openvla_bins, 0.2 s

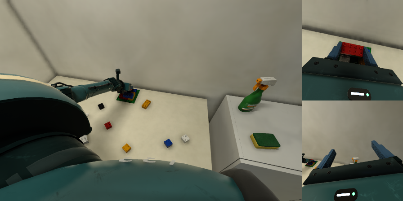R 431 -97 116, 10 -69 72, 95 -14 -28, 110. L -167 -95 910, 17 -5 98, 97 17 -16, 62. Base. Head 33 48. Camera 1401, 0 -67 -74

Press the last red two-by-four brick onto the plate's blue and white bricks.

129 132 125 129 128 128 255 128 135 135 120 125 128 121 128 128 128 128 128
